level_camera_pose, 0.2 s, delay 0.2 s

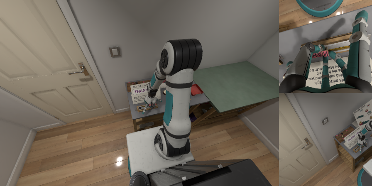R 99 779 445, 1 100 -2, -58 2 81, 21, tips 0 -18 146, 105 -34 136, 10 14 146, -11 16 146, -109 -36 133. Base. Camera 818, 0 80 60, 100 0 0
R525695361501600498442502581021t500500500i500500500m500500500r500500500l500500500 B500500500

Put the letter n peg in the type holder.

R526696361501600498442502581018t500502499i503499497m499499499r500499500
